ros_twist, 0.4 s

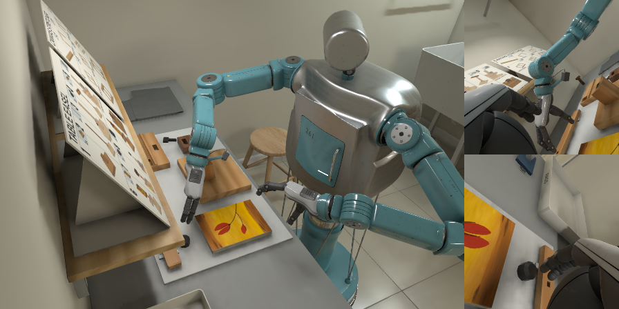R 598 -66 94, 17 -19 -97, 58 82 -6, 90, tips 15 -6 124, 21 99 125, 4 99 125. L 438 144 197, 26 -51 -82, -37 73 -57, 96, tips 15 12 123, 21 -106 124, 4 -106 125. Camera 957 651 895, -46 -65 -60, -84 55 5

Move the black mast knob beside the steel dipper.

right_twist: {linear: {x: 0.085, y: 0.102, z: -0.040}, angular: {x: 0.03, y: -0.21, z: 0.67}}
right_gripper: {position: 0.089}
right_thumb: {thumb_x: 0.000, thumb_y: 0.000, thumb_z: 0.000}
right_index: {index_x: 0.000, index_y: 0.000, index_z: 0.000}
right_middle: {middle_x: 0.000, middle_y: 0.000, middle_z: 0.000}
left_twist: {linear: {x: 0.000, y: 0.000, z: 0.000}, angular: {x: 0.00, y: 0.00, z: 0.00}}
left_gripper: {position: 0.096}
left_thumb: {thumb_x: 0.000, thumb_y: 0.000, thumb_z: 0.000}
left_index: {index_x: 0.000, index_y: 0.000, index_z: 0.000}
left_middle: {middle_x: 0.000, middle_y: 0.000, middle_z: 0.000}
